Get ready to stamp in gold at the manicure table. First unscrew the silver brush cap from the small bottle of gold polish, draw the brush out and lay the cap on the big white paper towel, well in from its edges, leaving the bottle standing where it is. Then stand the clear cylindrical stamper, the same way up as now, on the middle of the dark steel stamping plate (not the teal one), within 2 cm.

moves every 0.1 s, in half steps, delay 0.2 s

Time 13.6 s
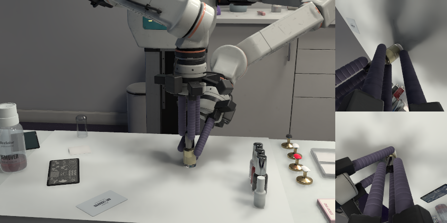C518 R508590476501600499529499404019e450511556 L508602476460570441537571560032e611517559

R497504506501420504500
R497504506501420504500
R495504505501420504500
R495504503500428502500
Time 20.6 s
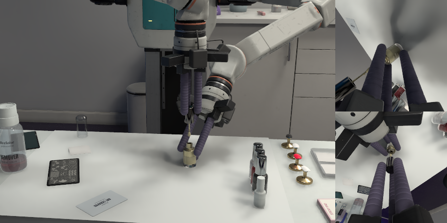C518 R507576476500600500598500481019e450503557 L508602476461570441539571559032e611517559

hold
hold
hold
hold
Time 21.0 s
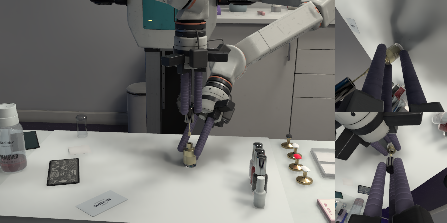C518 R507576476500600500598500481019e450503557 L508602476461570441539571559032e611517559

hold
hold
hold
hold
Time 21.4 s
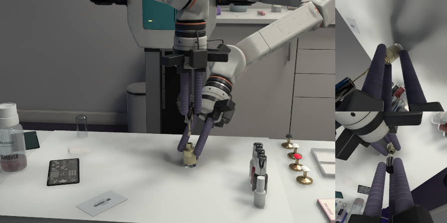C518 R507576476500600500598500481019e450503557 L508602476461570441539571559032e611517559

hold
hold
hold
hold
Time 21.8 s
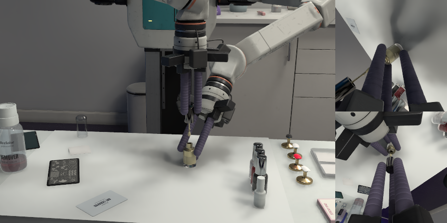C518 R507576476500600500598500481019e450503557 L508602476461570441539571559032e611517559

hold
hold
hold
hold
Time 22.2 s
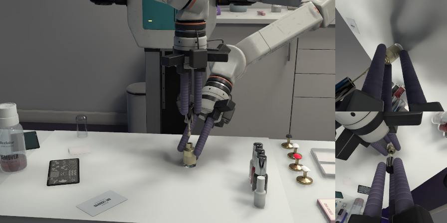C518 R507576476500600500598500481019e450503557 L508602476461570441539571559032e611517559

hold
hold
hold
hold
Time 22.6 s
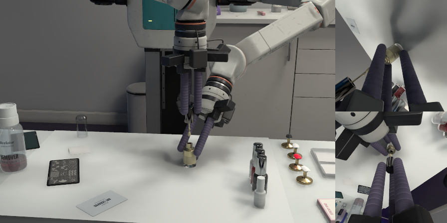C518 R507576476500600500598500481019e450503557 L508602476461570441539571559032e611517559

hold
hold
hold
hold
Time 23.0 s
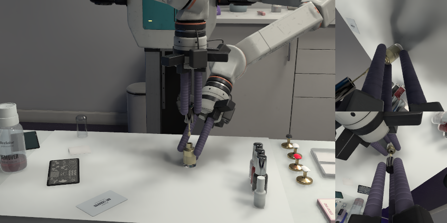C518 R507576476500600500598500481019e450503557 L508602476461570441539571559032e611517559

hold
hold
hold
hold
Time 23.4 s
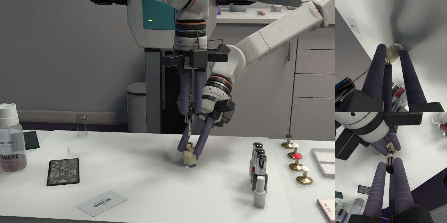C518 R507576476500600500598500481019e450503557 L508602476461570441539571559032e611517559

hold
hold
hold
hold
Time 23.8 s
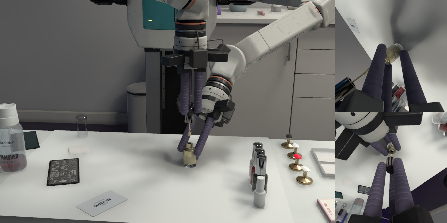C518 R507576476500600500598500481019e450503557 L508602476461570441539571559032e611517559

hold
hold
hold
hold
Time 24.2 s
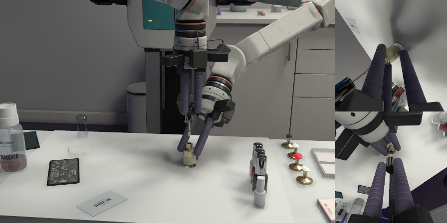C518 R507576476500600500598500481019e450503557 L508602476461570441539571559032e611517559

hold
hold
hold
hold
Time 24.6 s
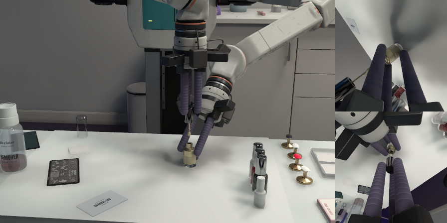C518 R507576476500600500598500481019e450503557 L508602476461570441539571559032e611517559

hold
hold
hold
hold
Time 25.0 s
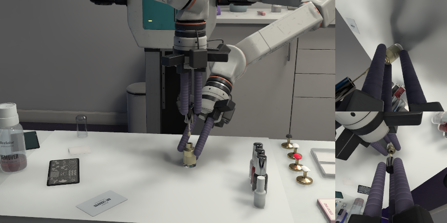C518 R507576476500600500598500481019e450503557 L508602476461570441539571559032e611517559

hold
hold
hold
hold
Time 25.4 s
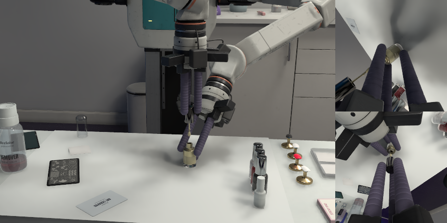C518 R507576476500600500598500481019e450503557 L508602476461570441539571559032e611517559

hold
hold
R486488510494504497500 L498498502500500500514
R477478516491508494500 L498498502500500500508
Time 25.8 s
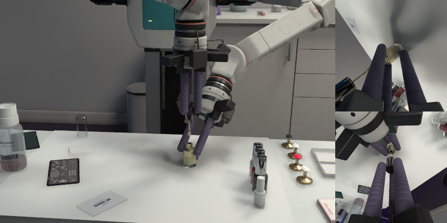C518 R507576476500600500598500481019e450503557 L508602476461570441539571559032e611517559

R470474519489510492500 L497498504
R472484519486512489500e420476505
R474496518482516486500 L501502504
R477500516480516486500
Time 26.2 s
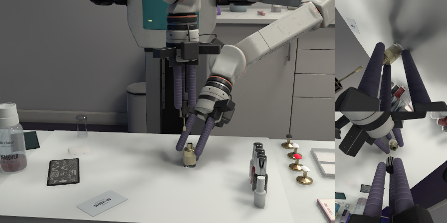C518 R503573479504600492597494475019e432496557 L507602476461570441539571559041e611517559

R475500516481516484500
R473504515477520479500
R470510517474524475500e402526524
R472514517473526471500e399550528
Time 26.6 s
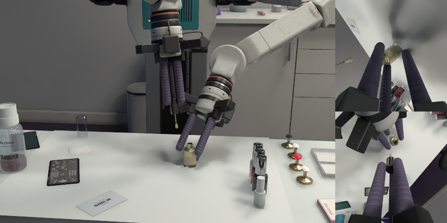C518 R498573482513596475591478465019e412496561 L508602476461570441539571559040e611517559

R473514515471524468500e405560531 L500494502
R475516514472524466500e414562535 L500492502
R477516514474522467500 L501484506
R479518514476520467500 L507476516
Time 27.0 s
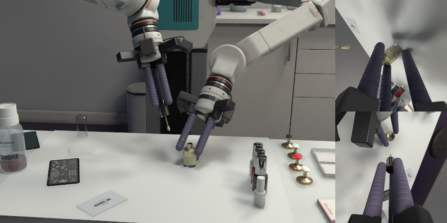C518 R492576485527584452576451457019e391506569 L508601476461570441539571559040e611517559

R481516513478518467500 L512468521
R481518513478516467500 L514466523
R482520511480514468500 L514460525
R480520508481514470500 L517456528
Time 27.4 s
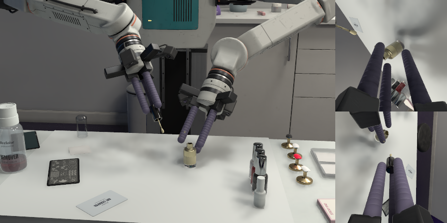C518 R487580487537566434554427458019e378521577 L510596479461570441539571559040e615514562

R480520508481512470500e472574542 L517452530
R480528510483510470500e476566542 L517452530
R479536512485508473500e482566541 L519452530
R479538514484508475500e488570543 L517450530
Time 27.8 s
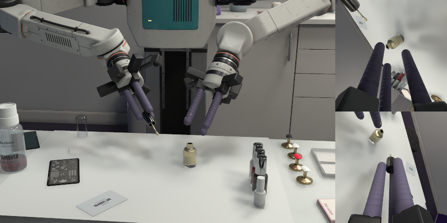C518 R483585490543546423531412465019e371536587 L513586485461570440538571559040e621509567

R479548514489506484500e494556533 L515454527
R479560512495502493500e500542522 L516458525
R488556508 L511472516
R493542503
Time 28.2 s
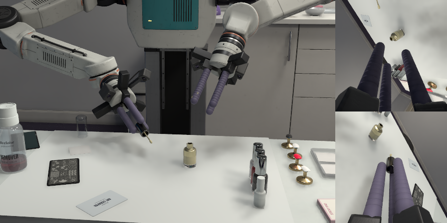C518 R479595493546533417516405472019e368548595 L517576491461570440539571559040e627505574

R498522502
hold
R500500502
R500498502
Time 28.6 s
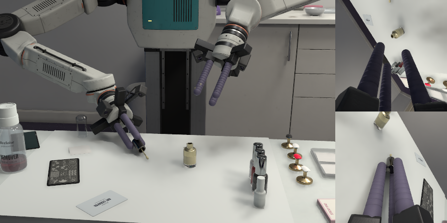C518 R477603493546532417516405472019e369551596 L518574492461570441539571559040e627504574

hold
hold
R500498500
hold
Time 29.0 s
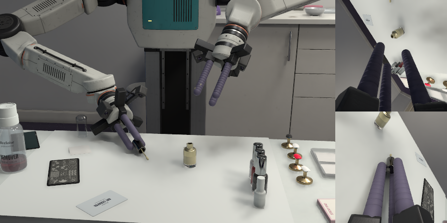C518 R477603493546533417516405472019e369551596 L518574492461570441539571559040e627504575

R502498500
hold
hold
hold
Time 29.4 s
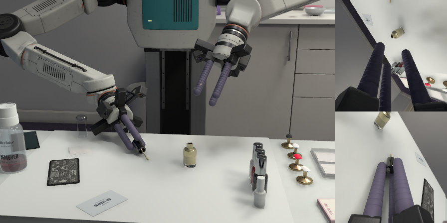C518 R478603493546533417516405472019e369551595 L518574492461570441539571559040e627504574

hold
hold
R500498502500500500515
hold
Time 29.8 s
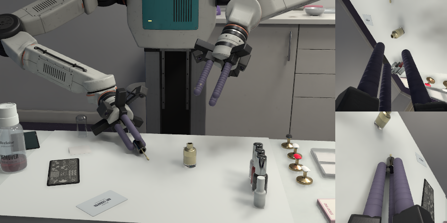C518 R478603493546533417516405472019e369551595 L518574492461570441539571559040e627504574

hold
hold
hold
hold
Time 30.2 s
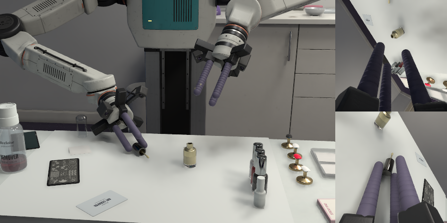C518 R478603493546533417516405472034e369551595 L518574492461570441539571559040e627504574

R500496502
hold
R498496502
R492482511
